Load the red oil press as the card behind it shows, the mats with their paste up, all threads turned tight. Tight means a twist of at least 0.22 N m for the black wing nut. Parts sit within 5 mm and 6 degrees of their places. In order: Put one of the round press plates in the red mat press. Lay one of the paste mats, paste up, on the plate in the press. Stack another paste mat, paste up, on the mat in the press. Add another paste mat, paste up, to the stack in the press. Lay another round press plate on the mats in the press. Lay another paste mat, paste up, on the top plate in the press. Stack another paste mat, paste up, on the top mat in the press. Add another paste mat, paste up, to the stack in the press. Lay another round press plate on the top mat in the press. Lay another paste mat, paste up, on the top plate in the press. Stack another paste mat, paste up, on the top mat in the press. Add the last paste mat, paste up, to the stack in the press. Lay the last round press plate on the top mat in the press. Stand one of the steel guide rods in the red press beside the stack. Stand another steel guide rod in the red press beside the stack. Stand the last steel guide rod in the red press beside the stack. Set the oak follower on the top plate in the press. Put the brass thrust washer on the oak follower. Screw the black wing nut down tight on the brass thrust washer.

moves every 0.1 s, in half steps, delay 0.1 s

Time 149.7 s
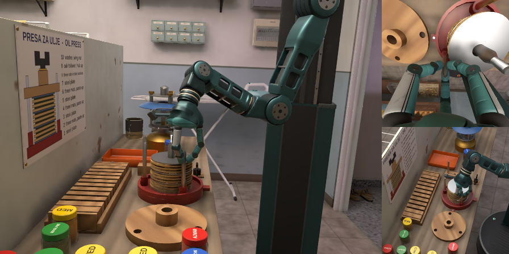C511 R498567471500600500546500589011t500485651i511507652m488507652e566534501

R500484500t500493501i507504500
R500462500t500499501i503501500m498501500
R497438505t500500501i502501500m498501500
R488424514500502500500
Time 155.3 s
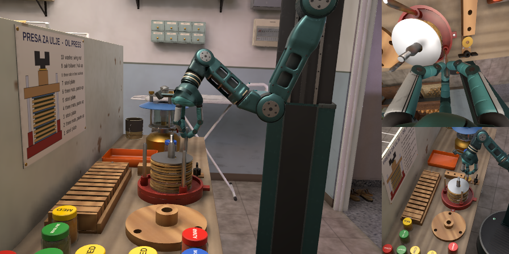C511 R499557506500600499563501578004t500492651i510506652m490506652e566534511

R506520501i463480464m537480465
R504528502i463480465m537480466
R501528502i463481465m537480466
R500534500i463481464m537480465
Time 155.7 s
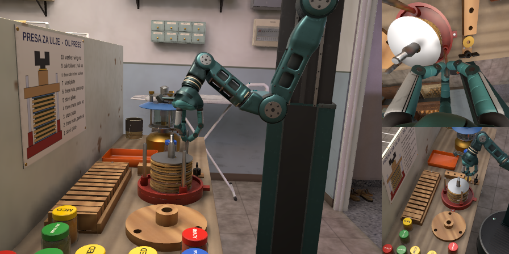C511 R499561506500600499563501578004t500492651i510506652m490506652e568534511

R502536499t500521486i470484475m530484476
R502524499t500507496i488494494m511494494
R500506500t500499500i500500501m500500501
Rt500499500i501500500m499501500
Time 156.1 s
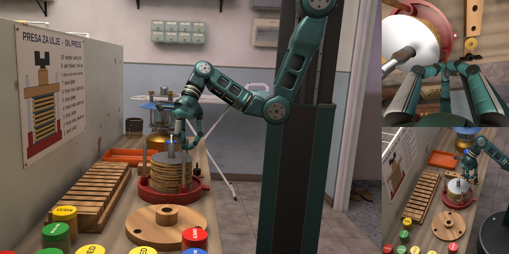C511 R499566506500600499563501578006t500491651i511506652m489506652e571535511

Rt500499500i501501500m499501500
Rt500499499i501501499m499501499
Rt500493499i504502499m496503499
Rt500489500i507504499m492504499
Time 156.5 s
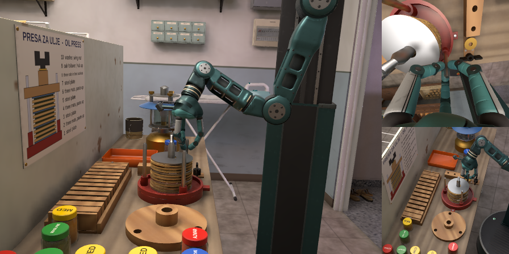C511 R499567506500600499563501578012t500488651i513508652m487508652e571535511

R502484499m493504500
R500460500t500496502i502501501m498501501
R502436490500494500500t500494501i505503501m496502501
R511426476500488500500t500490501i508505501m492504501
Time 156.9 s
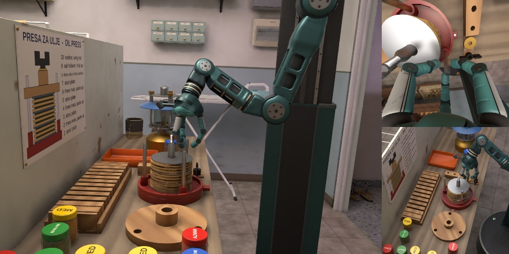C511 R500561506500600499562501578026t500479652i519511652m481511652e568534511

R516436446499482498500t500485500i513508500m487507500
R513458418499482498500t500483500i515509500m485509500
R509480396497482497500t500485500i513508500m487508500
R501496389497484497500
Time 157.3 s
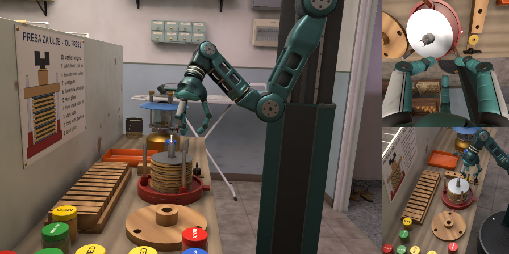C511 R502550494500600499553501585058t500462653i532518653m468518653e563533507

R494508387496486498500t500496500
R488518392497488500500
R482526394497488500500
R479536397497488500500
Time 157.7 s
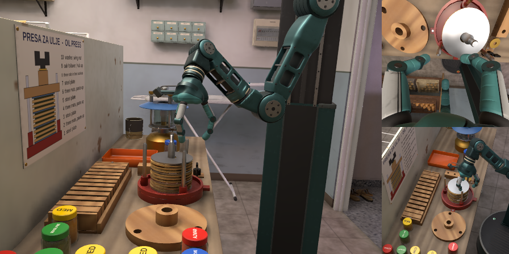C511 R501552471502600498544501590071t500456653i538522653m462522653e560531499

R475544402498490501500
R474550403498490501500
R472554407500490503500
R472560410500492503500
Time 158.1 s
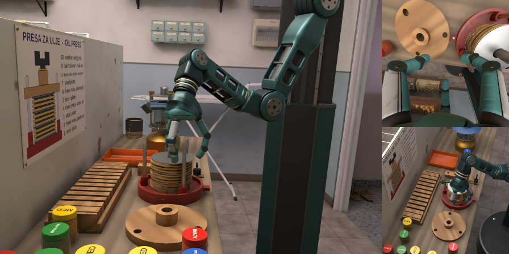C511 R496561450503600498537501593071t500456653i538522653m462522653e557528491

R473568419500492503500
R477576429500492503500
R484574451501492504500
R491564476503494503500
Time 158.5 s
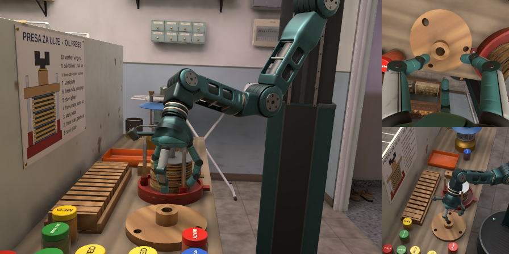C511 R491576434502600499531500595071t500456653i538522653m462522653e552524483

R496544495
hold
hold
hold
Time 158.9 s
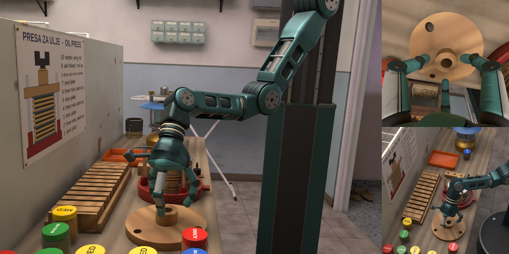C511 R490583432501600500529499596071t500456653i538522653m462522653e552523483

R498504501
R496516501498500501500
R494530502t500503500i497498500m503499500
R494538502t500505500i495497500m504497500
